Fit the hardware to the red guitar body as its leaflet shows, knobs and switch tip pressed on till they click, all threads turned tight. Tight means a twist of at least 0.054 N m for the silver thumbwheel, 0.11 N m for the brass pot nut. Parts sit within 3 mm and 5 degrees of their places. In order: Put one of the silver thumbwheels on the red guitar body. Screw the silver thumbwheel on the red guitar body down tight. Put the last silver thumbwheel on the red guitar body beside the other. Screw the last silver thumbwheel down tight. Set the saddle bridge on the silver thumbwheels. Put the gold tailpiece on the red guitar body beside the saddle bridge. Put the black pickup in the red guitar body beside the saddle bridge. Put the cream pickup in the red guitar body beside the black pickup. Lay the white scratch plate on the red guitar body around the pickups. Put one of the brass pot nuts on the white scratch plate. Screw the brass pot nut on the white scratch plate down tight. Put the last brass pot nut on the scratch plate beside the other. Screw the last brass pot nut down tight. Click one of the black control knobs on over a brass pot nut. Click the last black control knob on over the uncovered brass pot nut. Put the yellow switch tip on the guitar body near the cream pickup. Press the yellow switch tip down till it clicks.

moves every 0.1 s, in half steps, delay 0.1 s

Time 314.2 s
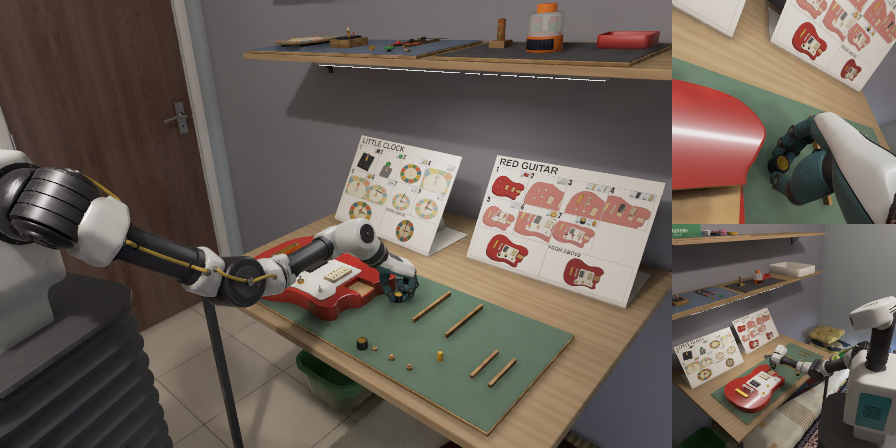C525 R528676520500600500595500532015t515532624i525563626m506561625r490540561l479540555e446625455

R501484496t503520493i497486495m500490495r500501497l500500498
R501478496t502515495i497488496m500492496r500501497l500501498
R501472496m500492497l500501498
R499470496t502516495
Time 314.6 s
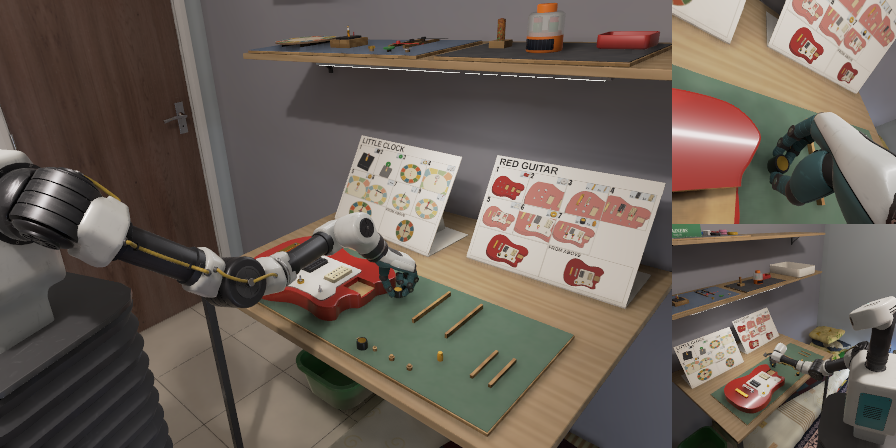C525 R528672520500600500595500532015t515532624i524563626m506561625r490541558l479540553e447625455

R499482496m500493497r499501499l500501499
R500494494
hold
R501502496r500502499
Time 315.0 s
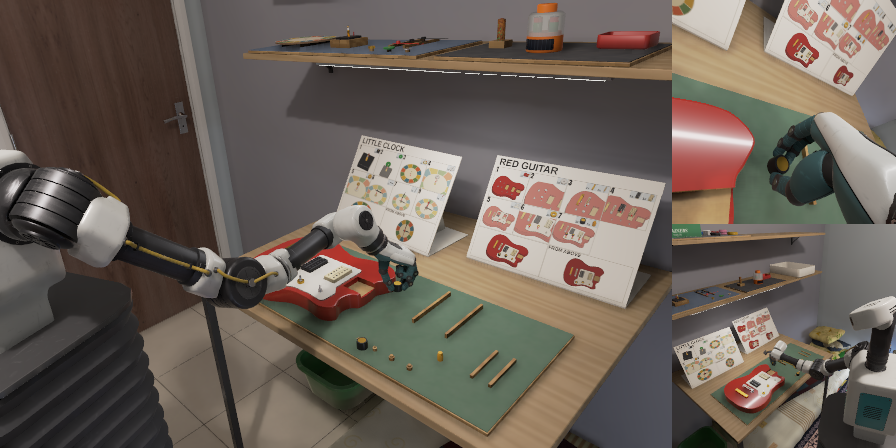C525 R528668520500600500595500532016t515531624i524563626m506561625r490542557l478541551e447625454

hold
R499498497
R499480496
R497456497
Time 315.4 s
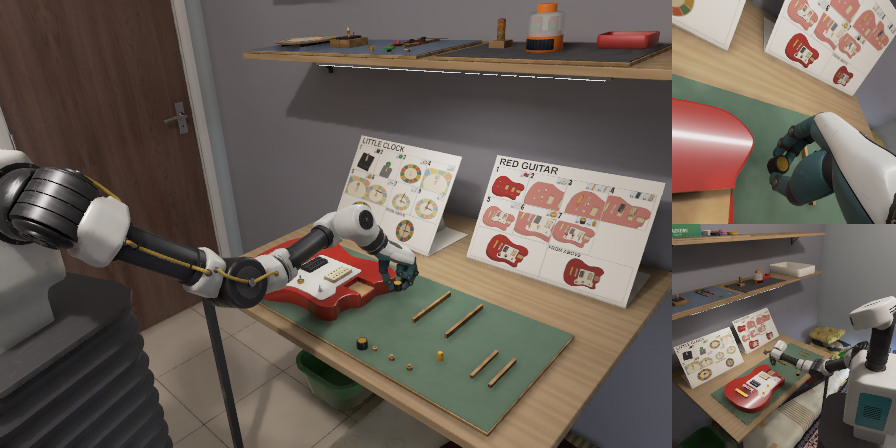C525 R528668520500600500595500532016t515531624i524563626m506561625r490543556l478542551e447624454

R482434502503494497500
R461426509507486492500
R441442511515480482500t503518494m500492497
R429458513524476470500t503521493i498487495m500491496
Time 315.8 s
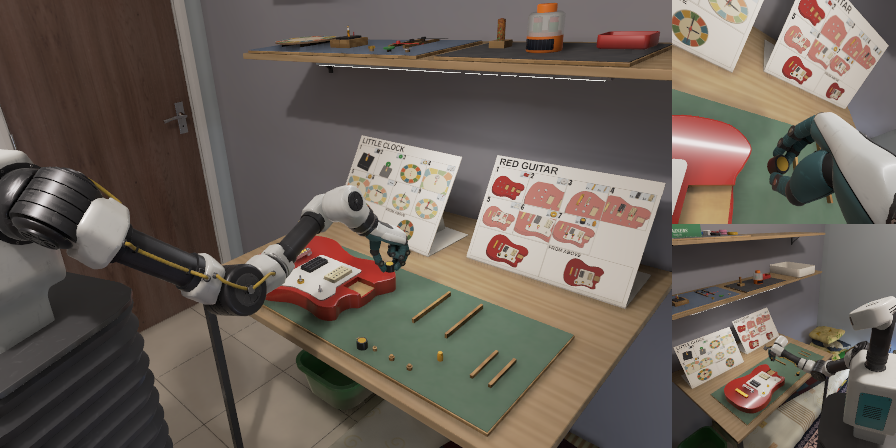C525 R522653522505600504592494538016t515531624i524563626m506561625r490543556l478542551e447627451

R419474513531474462500t503523492i497486495m500490496
R412486513535472457500t503524491i497485495m500490495
R402496513528468463500
R394500517511464481500
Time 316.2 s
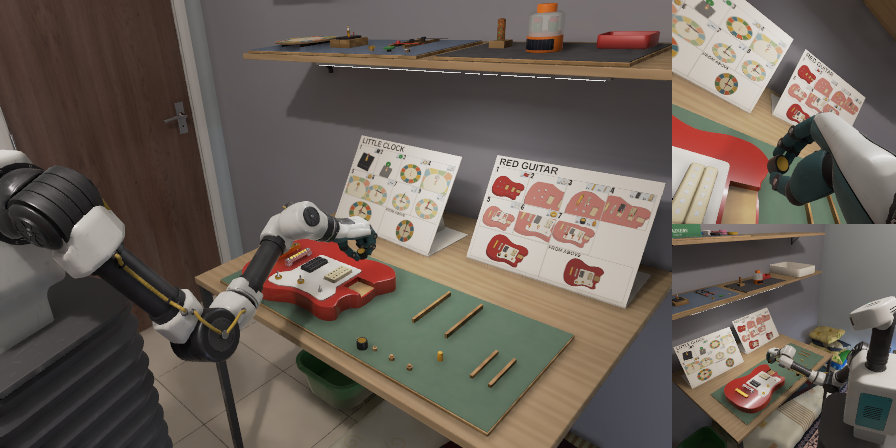C525 R505648527529592527577461551015t515531624i524562626m506561625r490543556l478542551e435640436

R396502518489462502500
R410502519467464522500
R417502517454466532500
R417500512454466532500
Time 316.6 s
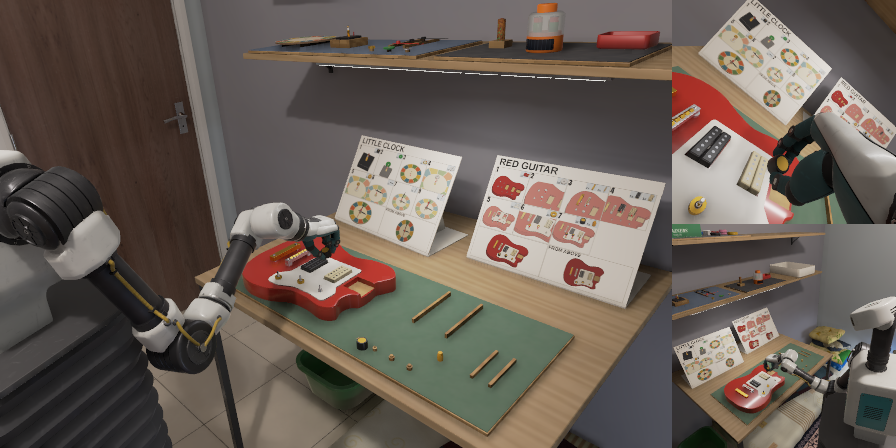C525 R483647531518596522562472573015t515532624i524563626m506561625r490543556l478542551e423645437

R427514508463470525500
R446538502480478514500
R468552499491486507500t503520493i497486495m500491496
R489548496t502516495i498488496m500493497
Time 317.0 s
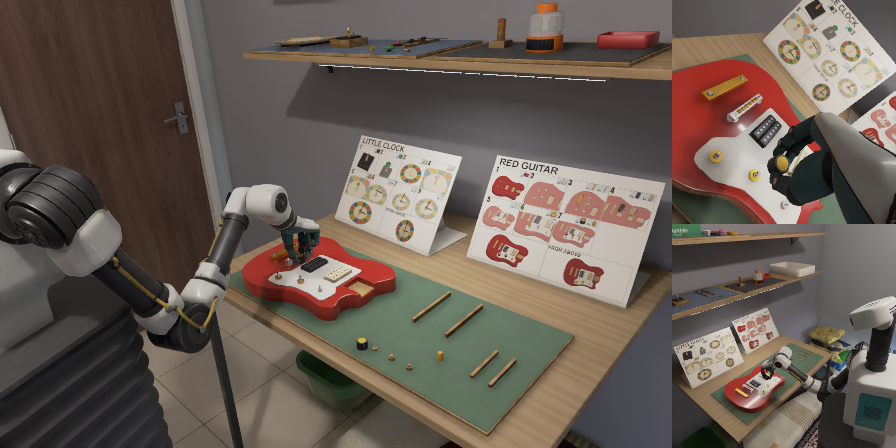C525 R468652532501600502549498587015t515532624i524563626m506561625r490543556l478542551e420642448

R501534496
hold
hold
hold
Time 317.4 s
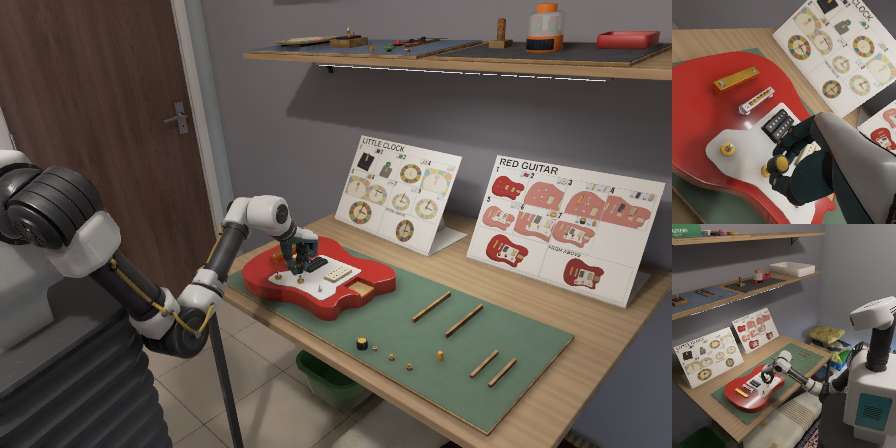C525 R467658532501600501548499588016t515531624i525562626m506561625r490543556l478542551e418644447

hold
hold
hold
R505502498
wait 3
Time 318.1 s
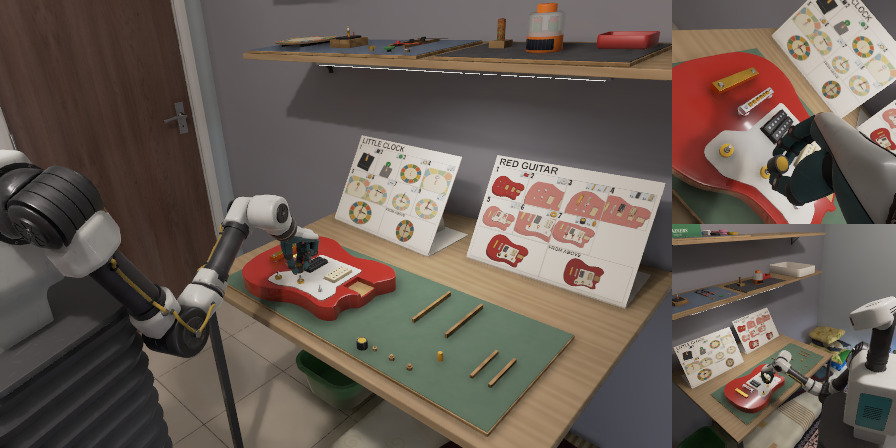C525 R468658532501600501548499588016t515531624i525562626m506561625r490543556l478542551e418644447

R502504494
R503506492
R505508493503500499500
R505510493
R505510493
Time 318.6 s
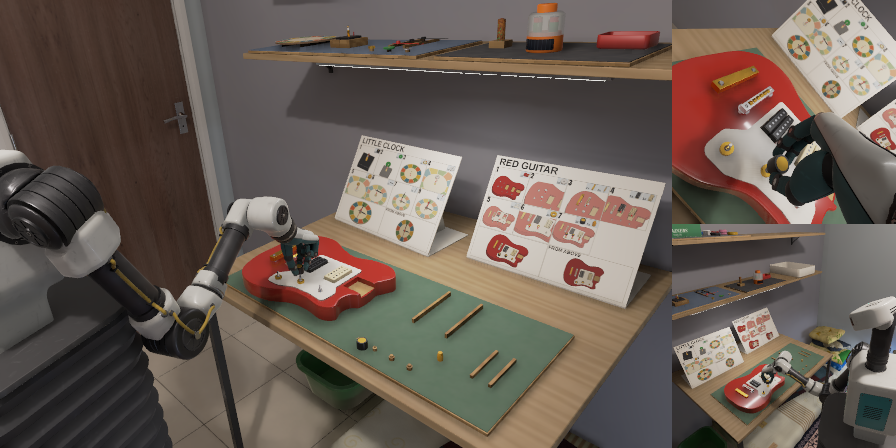C525 R468658532501600502548498588016t515531624i525562626m506561625r490543556l478542551e418644446

R502512494
R501514496
R501514496
R504514495
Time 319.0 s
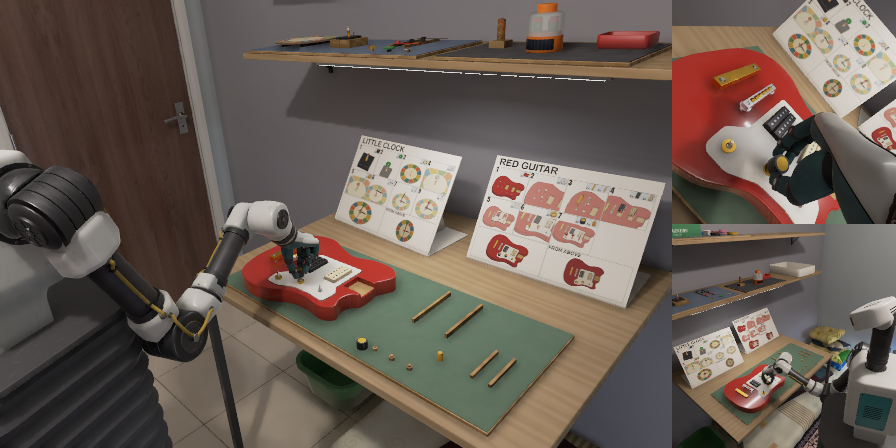C525 R468660532501600502548498588016t515531624i525562626m506561625r490543556l478542551e417644445

R504516495t503519494i497487495m500493497
R501498496t503522493i497485495m500491496
Rt503523492i497485494m500490496
hold
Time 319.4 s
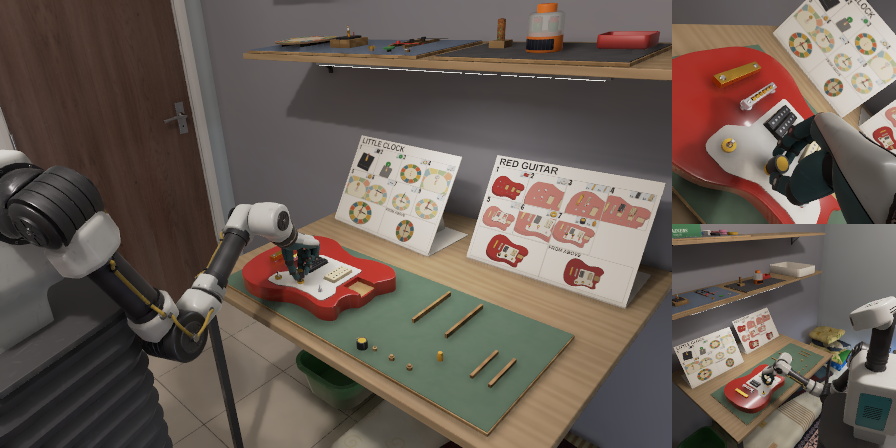C525 R468660532501600502548498588015t515531624i525562625m506561625r490543556l478542551e417645445

hold
Rt504523492
hold
hold
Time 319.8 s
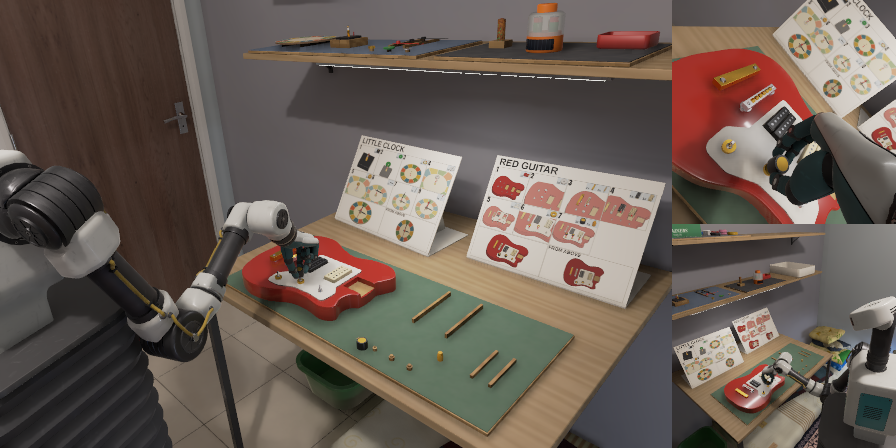C525 R467660532501600502548498588015t515531624i525562625m507561625r490543556l478542551e417644445

R504500495
R504498495
R504498495
R505500498501500498500
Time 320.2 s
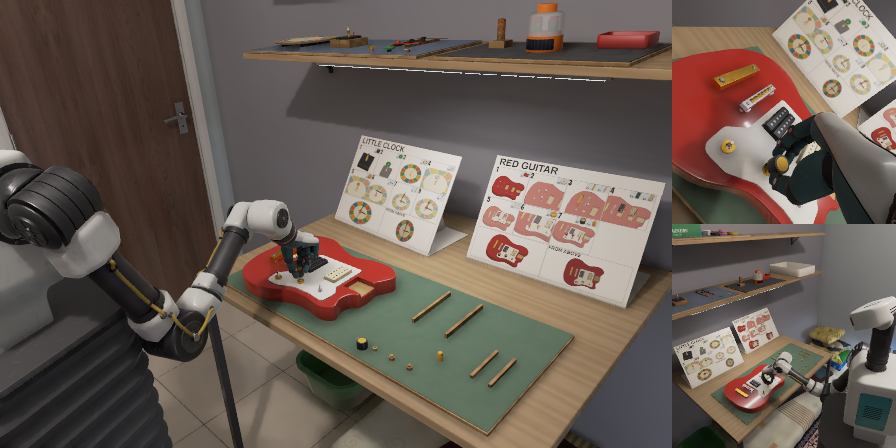C525 R468660532501600502548498588015t515531624i525562625m507561625r490543556l478542551e417644445

R505506498
R503512497
R502514494
R502512494
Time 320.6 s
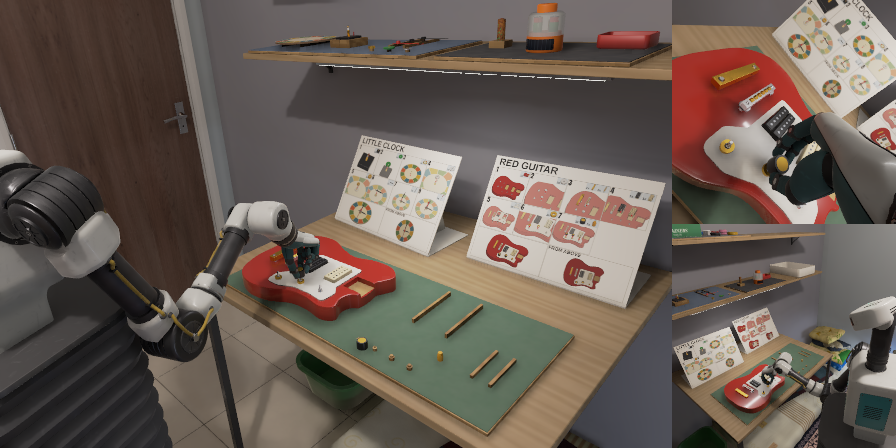C525 R468661532502600502547497588015t515531624i525562625m507561625r490543556l478542551e417644445

R502512494
R503512497
R503508497
hold
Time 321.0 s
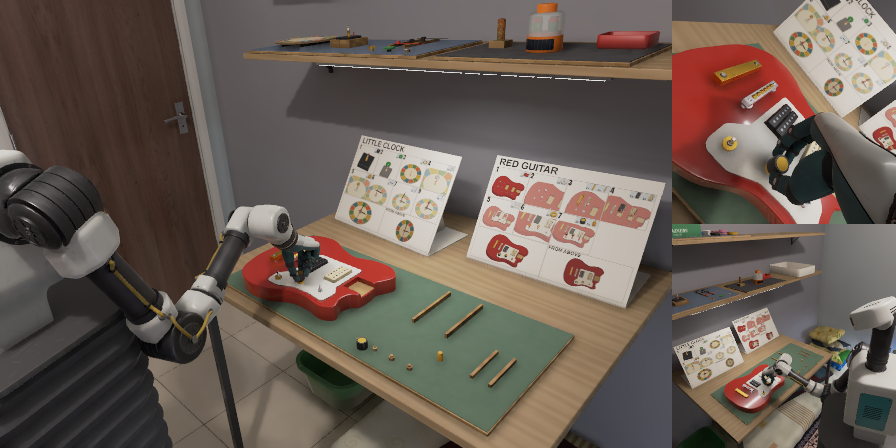C525 R468663532502600502547497588015t516531624i525562625m507561625r490543556l478542551e417645444

hold
R501504496t505528488i496482493m499488494
R502510494t506534485i495479492m499485493
R502514494t506534484i495479491m499485492
R502518494t505534484
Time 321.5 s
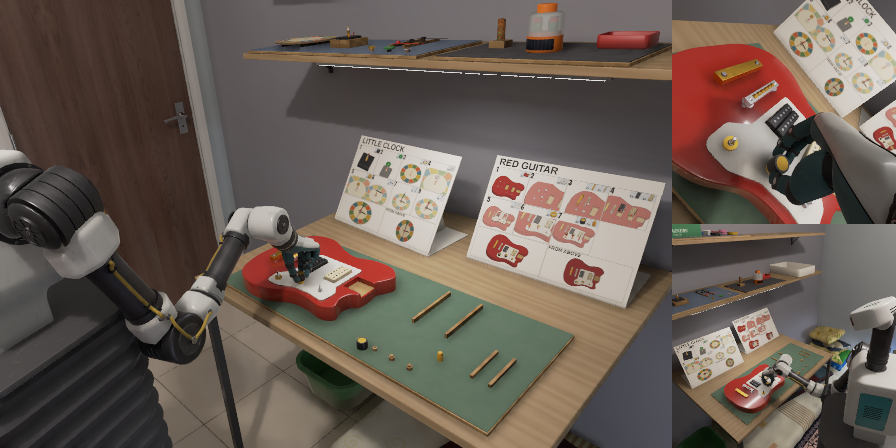C525 R468663532502600502547497588015t517532624i524562626m506560625r490543556l478542551e417645444

R502522494t504535483i496477490m499484492
R502526494
R500530494
R501532492m500486493
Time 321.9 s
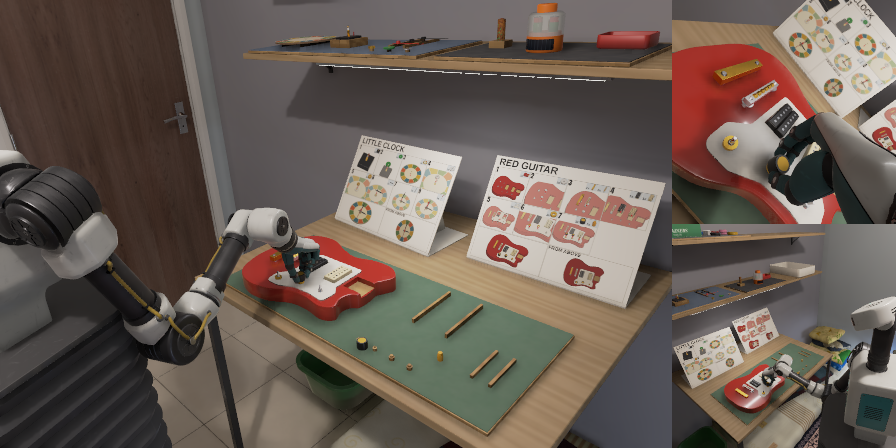C525 R468664532503600503547496588015t517531624i522563625m506559624r490543556l478542551e416645444

R501532492t503536482i499479492m500484492
R501534492
hold
R498536493
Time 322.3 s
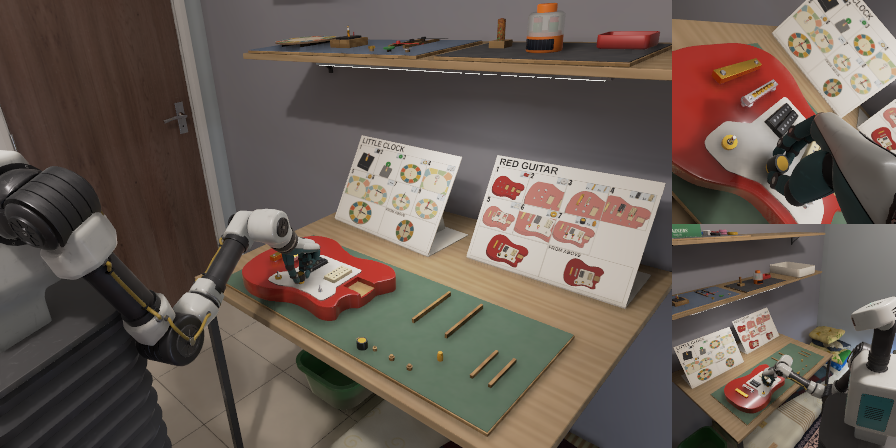C525 R468664532504600504547495588015t519531624i525562625m507559624r490543556l478542551e416645444

hold
hold
R500518494
R501506492t501529489i497485495m498488495
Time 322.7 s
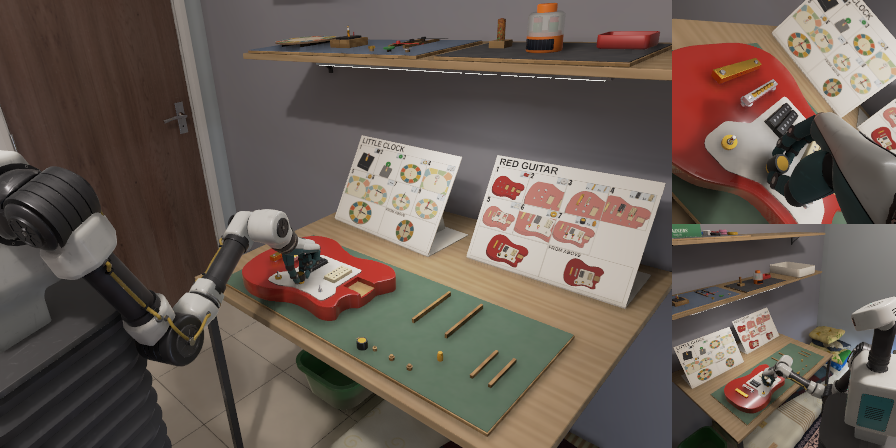C525 R468664532504600504548495588015t518531624i525562625m507559624r490543556l478542551e416645444

R503504492t500510497i499495498m499496498
Rt500499500i500501500m500501500
Rt500497500i499503500m501504500
Rt500495500i500505500m501505500
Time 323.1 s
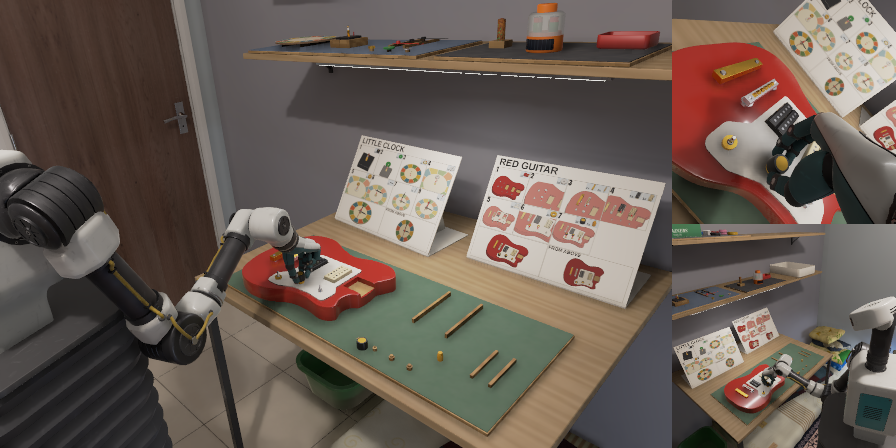C525 R468664532502600502547497588017t519529624i526563625m507560624r490543556l478542551e417645444

R502504494t498493500i499507500m500509501r500498503l500499502
Rt497495501i498506500m500510501r500496505l501498505
Rt497498500i498503500m499506501r500499505l500499504
R501498496t498498500i499502500m499504500r500499503
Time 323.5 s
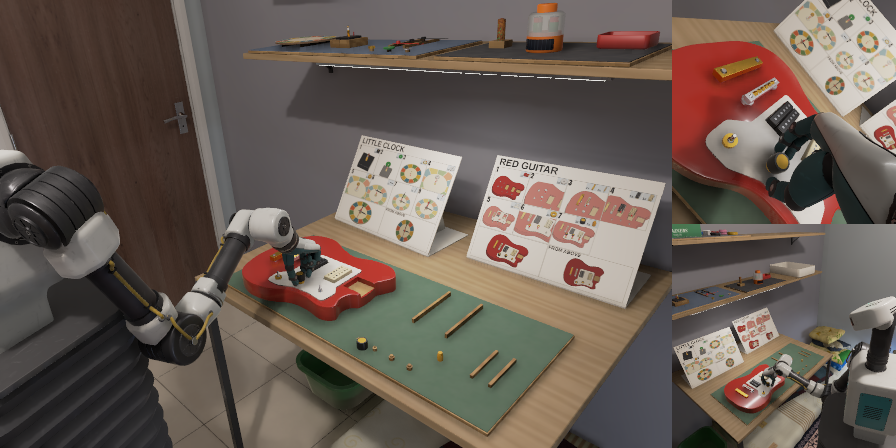C525 R468664531502600502547497588032t516523624i524571625m507570625r490540560l478540554e417645444

R503478497m499501500r500500502l500500502
R507456492502502501500r500500502
R521436478505506498500r500500502
R536430458511512493500r500500502l500500502
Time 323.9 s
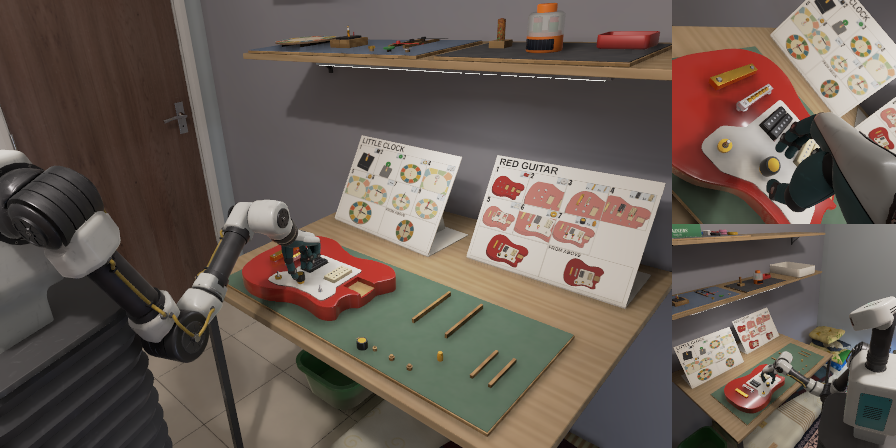C525 R469657531502600503548497588035t515522624i524572625m506572625r490541563l478540557e418644445

R554450432528520482500r500500502
R566478411543524469500r500500502
R569496397548526462500r500500502l501500501
R567504392541528464500
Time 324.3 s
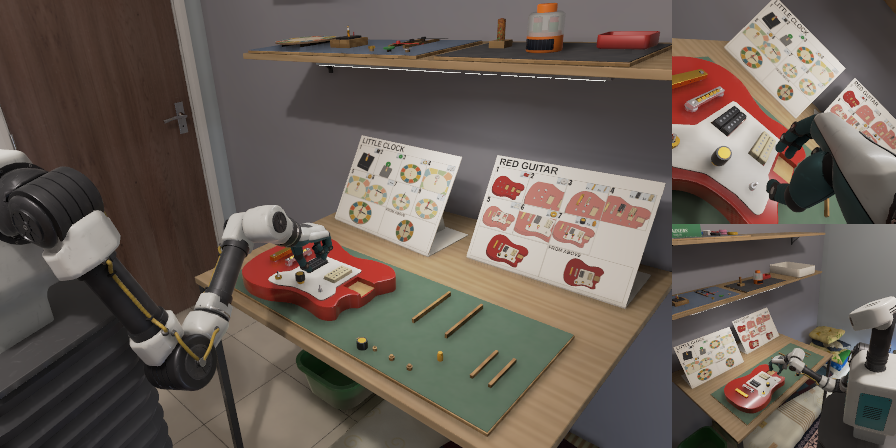C525 R481647518520595523557469576035t515522624i524572625m506572625r490541565l478540559e426646426

R567506390517528483500
R571508392490528509500l500499501
R570510400473528533500
R561520407464526547500
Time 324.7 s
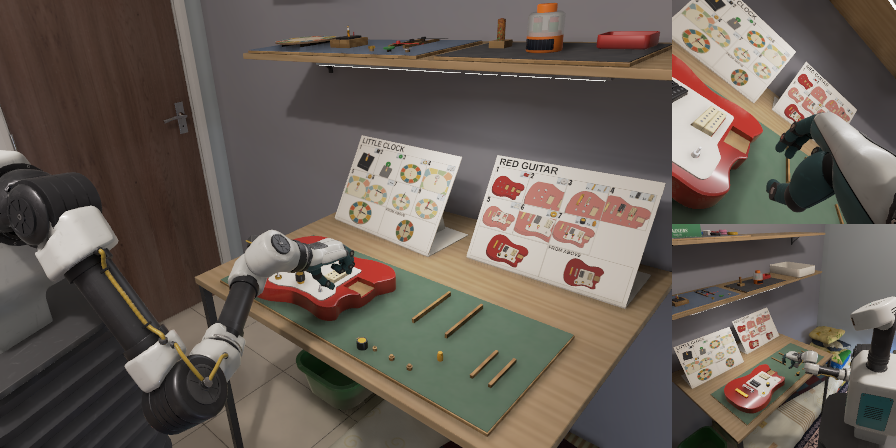C525 R494647497529593524569462562035t515522624i524572625m506572625r490540566l479539560e439636393

R550536408464524547500
R542554413473520539500
R528566436486514522500
R515568459495508509500
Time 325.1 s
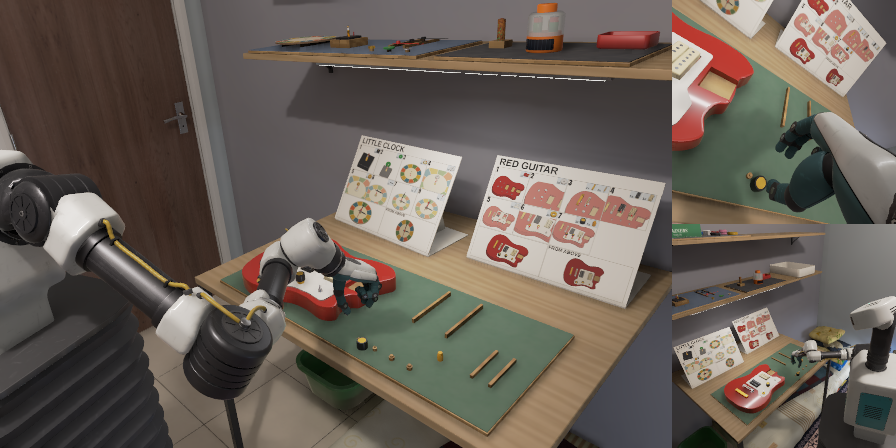C525 R503657480501600499584500553035t515522624i524572625m506572625r490540566l478539560e460612385

R504560478499504502500
R502544490
R502524494
R503510492500500500500
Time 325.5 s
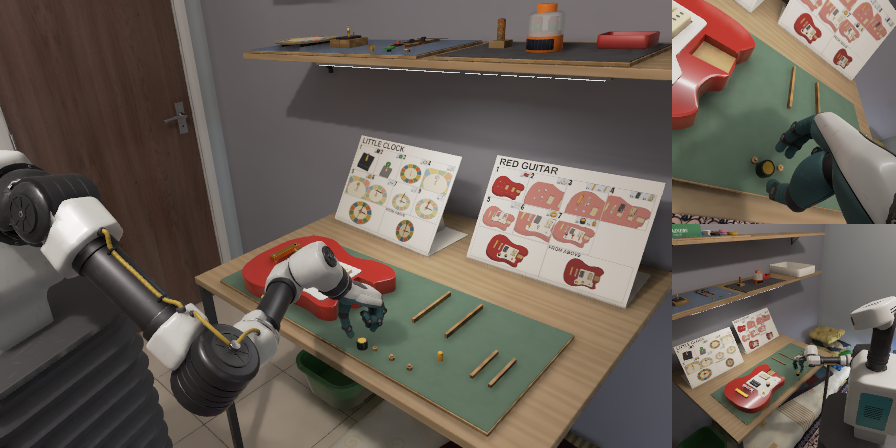C525 R503668477498600499586502551035t515522624i524572625m506572625r490540566l478539560e454620386

hold
hold
R502512494503508497500
R501522498504514495500
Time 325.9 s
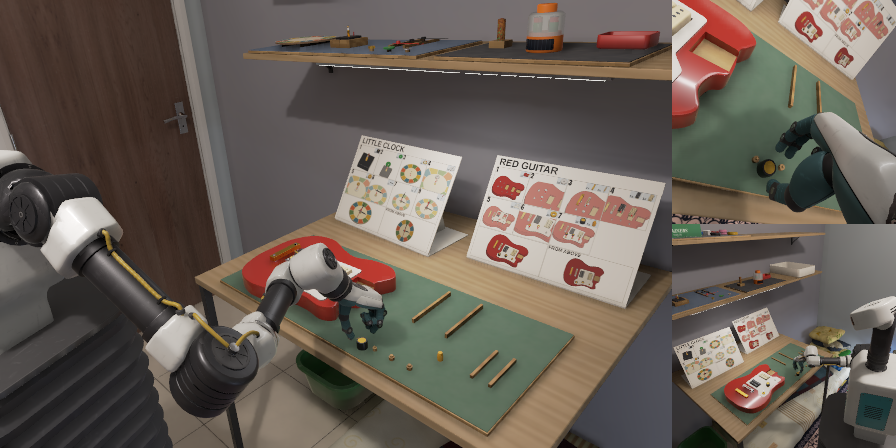C525 R504668477499600498586502551035t515522624i524572625m506572625r490540566l478539560e454621386

R501528498
R501528496501504498500
R502526494
R502520494
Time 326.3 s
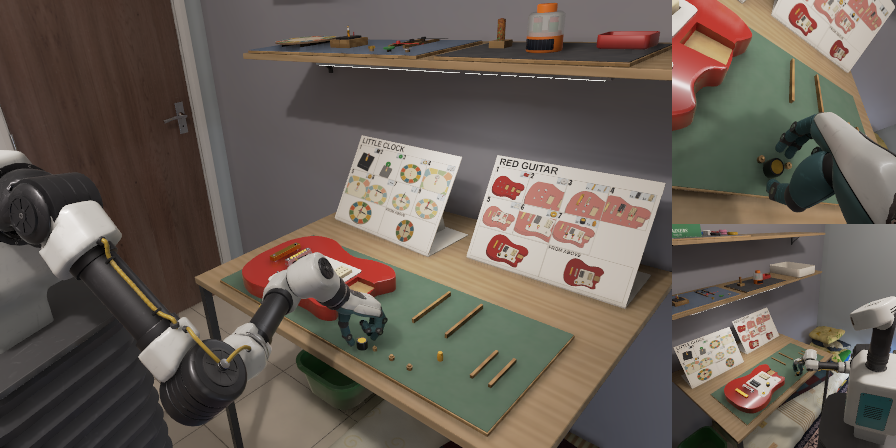C525 R503674477500600500589500545035t515522624i524572625m506572625r490540566l478539560e448628390

R502514494
R502512494t500504500i500495500m500496500
hold
Rt500504500i500495500m500496500
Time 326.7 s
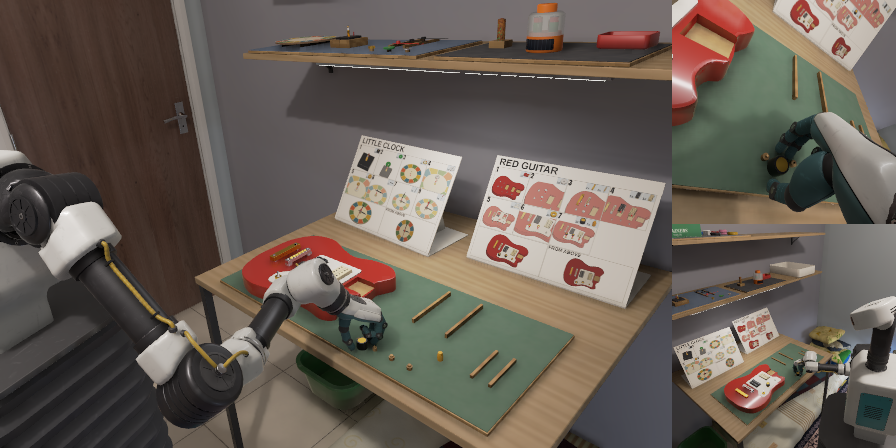C525 R504676477500600500589500545032t515523624i524570625m506570625r490540566l478539560e446630391

Rt500504500i500495500m500496500
Ri500495500m500496500
Rt500503500i500495500m500496500
Rt500503500i500494500m500495500
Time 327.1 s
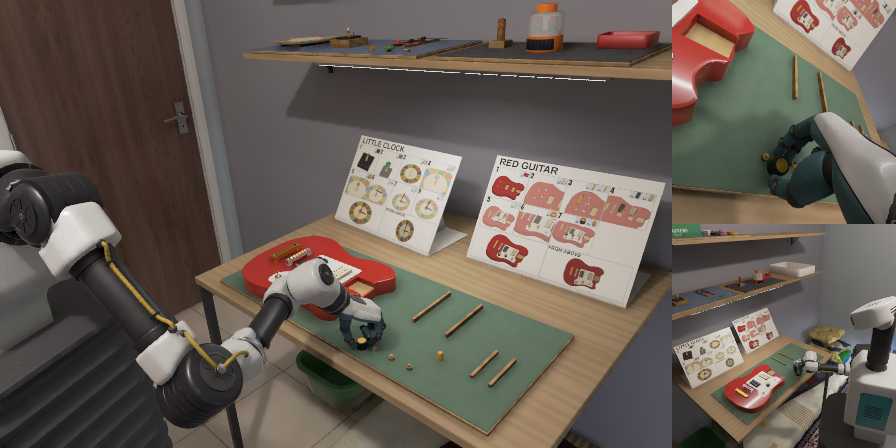C525 R504676477501600500589500545022t515527624i524564626m506565625r490540566l478539560e446630391

Rt500499500i500499500
Rm500495500
Rm500495500
Rt500501500i500498500m501500500
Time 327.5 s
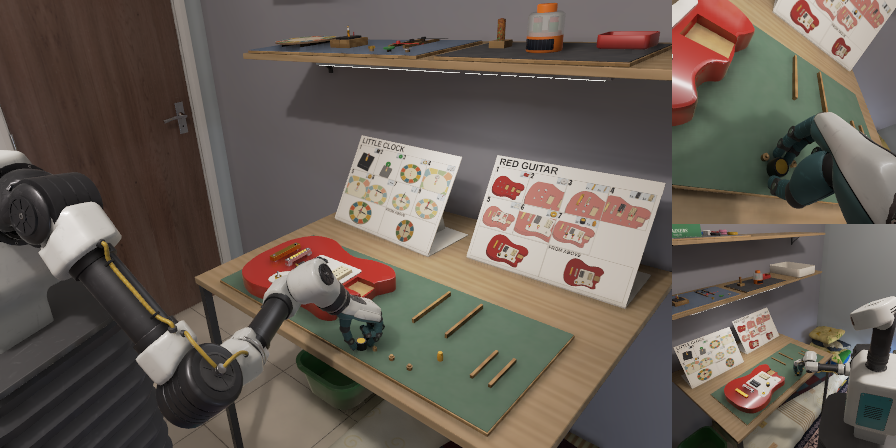C525 R504676477501600500589500545020t515526624i524562626m506560625r490540566l478539560e446630391

Rt500510498i499495498m500498498r500500499l501500499
Rt501515497i499493498m500497498r500500497l501500497
Ri499493498m499495498
Rt502515496i499492498m499494498r500500497
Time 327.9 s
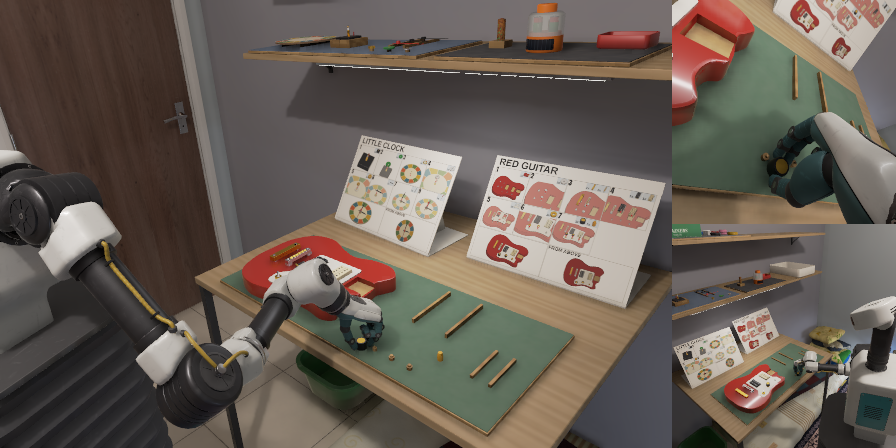C525 R504676477501600500589500545017t515528624i524561625m506560625r490540564l479539558e446630391

Rt502517495i498490497m499492497r500500497l501501497
hold
R501498496t502518494i498488496m500491496r500500497
R502492494t502518495r500500497l500500498
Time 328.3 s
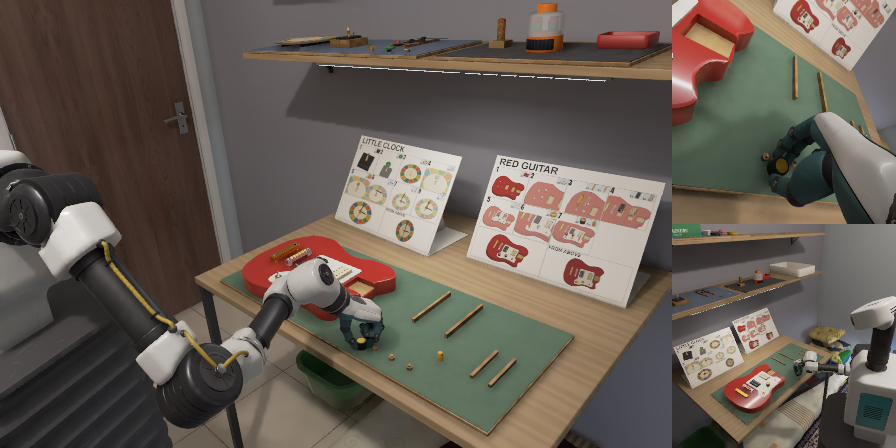C525 R504676477500600500589500545016t515529624i524561626m506559625r490540561l479540555e446630391

R502484494
R502478494r500501497l500500498
R503472492
R503470492
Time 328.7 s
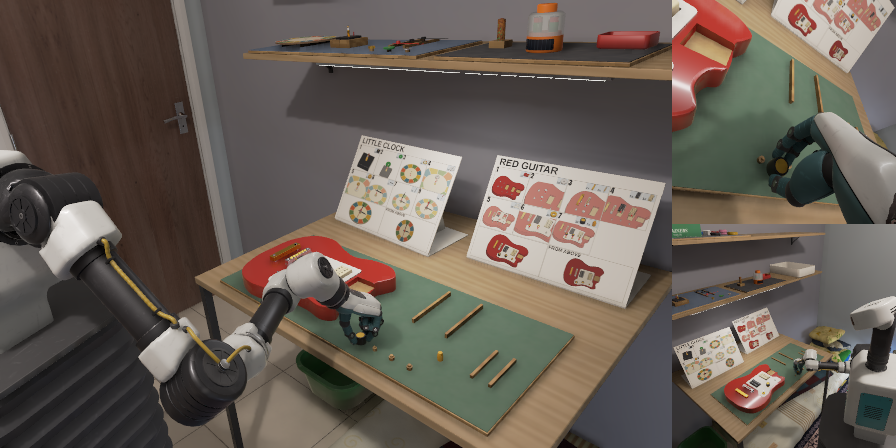C525 R503672478500600500589500545016t515529624i524560626m506559625r490541558l479540553e448628390

R503482492i498490497m500492497r499501499l500501499
R503494492
hold
Ri498489496r500501499l500501499
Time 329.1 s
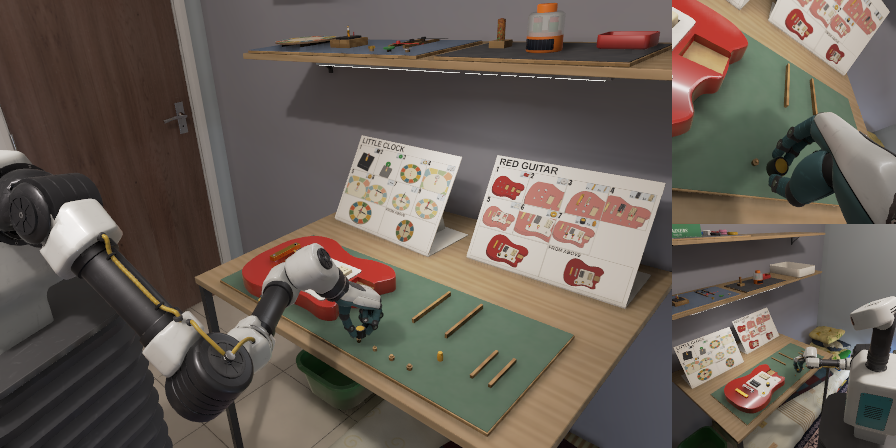C525 R504668477501600500589500545016t515529624i524560626m507559625r490542557l478541552e451624388

hold
hold
hold
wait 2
R501480492
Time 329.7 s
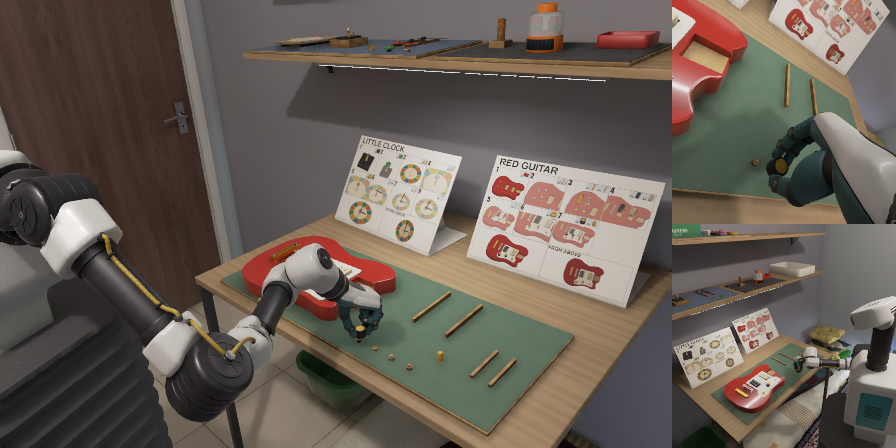C525 R504668477500600500589500545016t515529624i525560626m507559625r490542556l478542551e451624388

R500454494
R496432505501492496500
R487424519505484491500
R473432539513474475500
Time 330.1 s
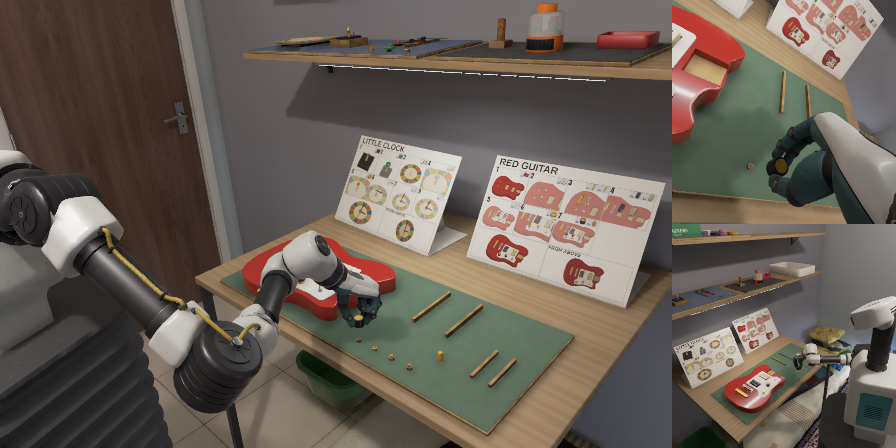C525 R503660479501600500588499547016t515529624i525560626m507559625r490542556l478542551e456617386

R464450553522466461500
R458470557530464453500t503520494r500501500
R454486558531464450500t503522493i497488496m499490496
R446498566526460456500t503525491i497487495m499489495
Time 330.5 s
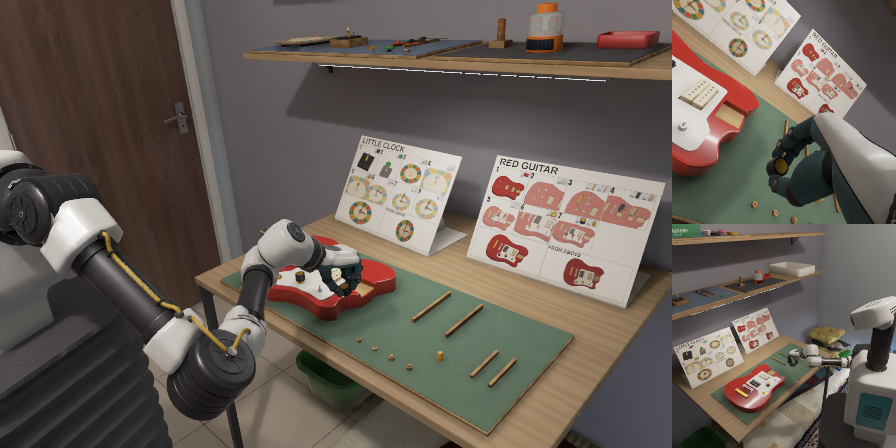C525 R496648492523596517572472564016t515529624i525560626m507559625r490543556l478542551e450625387

R439502580519456466500t503526491i497486495
R435504587508454477500
R429502589498452487500
R430500587483452500500
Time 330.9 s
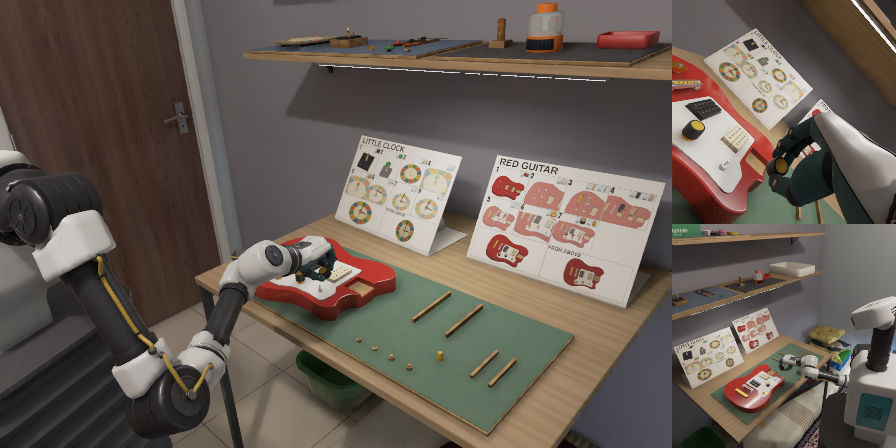C525 R483647509537585538540448576015t515529624i524560626m506559625r490543556l478542551e428643398

R431498584469454514500
R437496573458456523500
R439496567452458527500
R440498561453462525500
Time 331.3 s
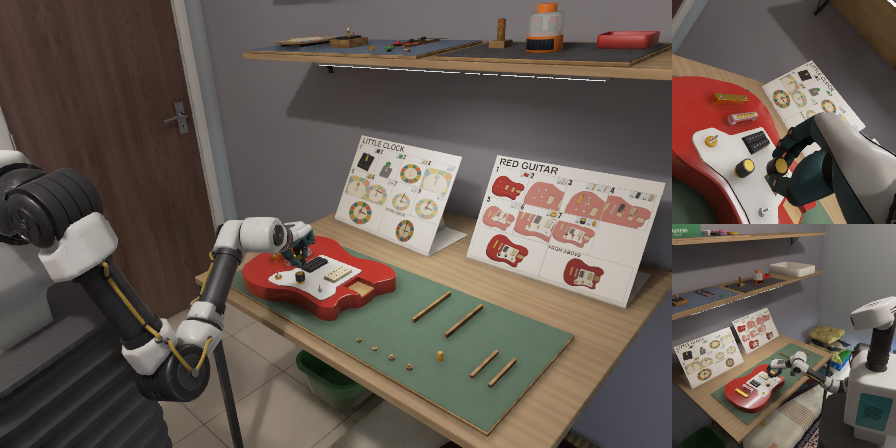C525 R468647527520594529515468593015t515529624i524560626m506559625r490543556l478542551e424647424

R439502557460464524500
R449522541473470516500
R468544523487480506500
R485552505t503522492i498487495m499490495
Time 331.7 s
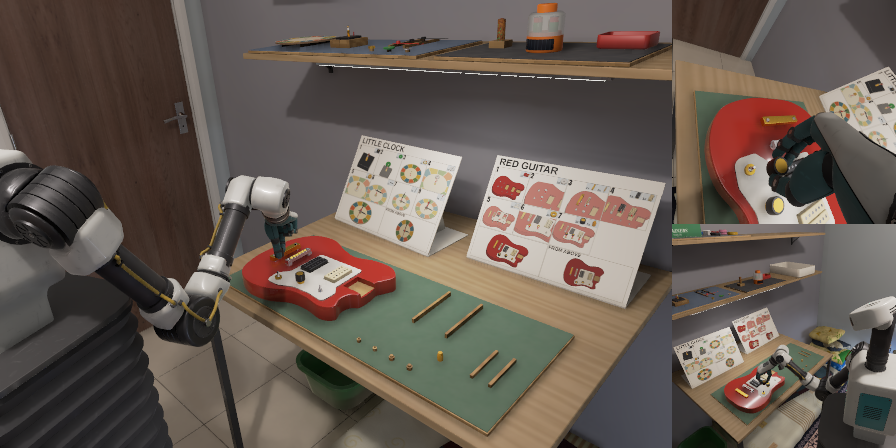C525 R454649539501600503492497600015t515529624i524560626m506559625r490543556l478542551e422640452

R499542497t503518494i498489496m500492496
R503526497
hold
hold
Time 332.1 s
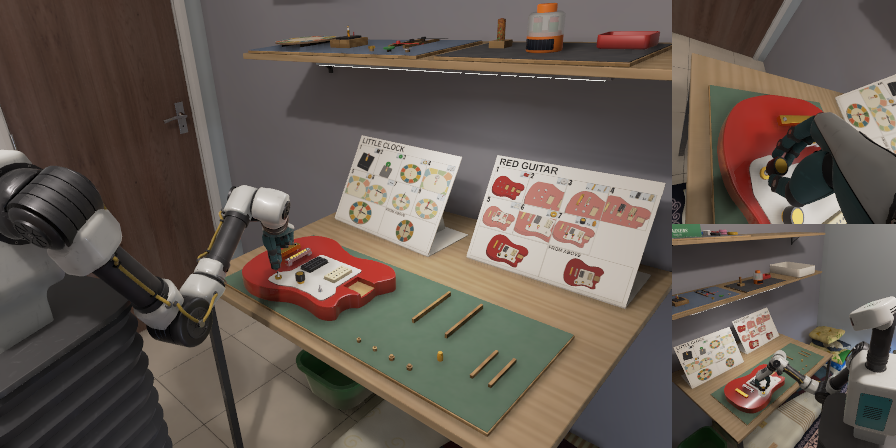C525 R452657540500600501488499599016t516529624i524560626m507559625r490543556l478542551e419641452

hold
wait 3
R506502496
hold
R504502495
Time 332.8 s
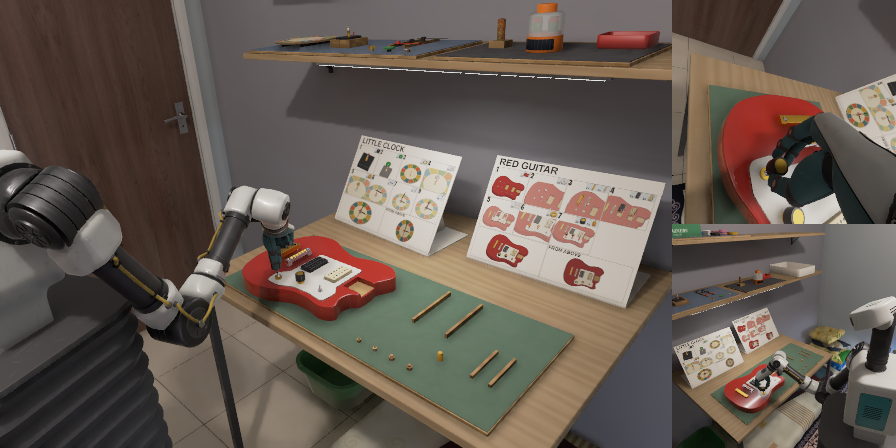C525 R452657540500600501489499599016t516529624i524560626m507559625r490543556l478542551e419641452

hold
R502502494499500502500
hold
R505506498
R505510498
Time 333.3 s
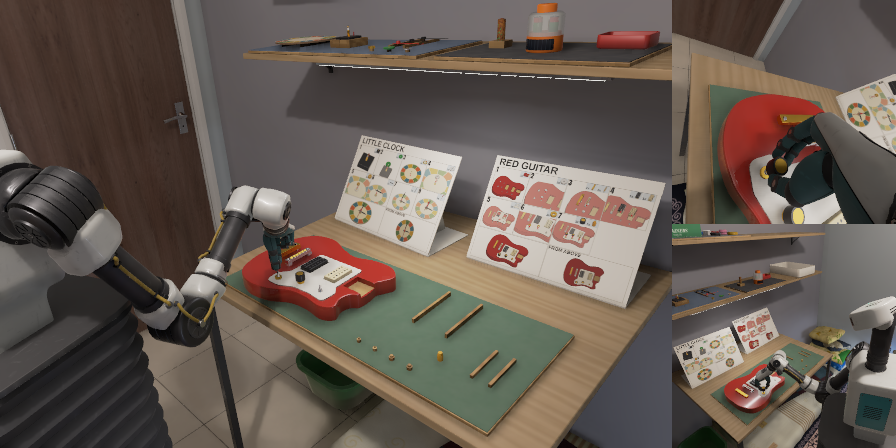C525 R452657540499600501489499599016t516529624i524560626m507559625r490543556l478542551e419641452

R504510495
R504510495
R504512495t501519495m499493497
R503512497
